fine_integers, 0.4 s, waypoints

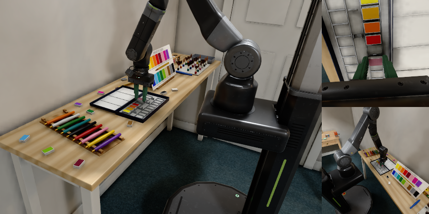R 466 -80 33, 0 0 -100, 99 -14 0, 31. Base. Camera 98 857 497, 24 -86 -45, -95 -31 7
46598,-7976,3317,-23703,-20574,52,3060,0,0,0

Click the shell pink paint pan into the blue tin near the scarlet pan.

46598,-7976,1517,-23747,-20626,-1,59,-25,-31,1
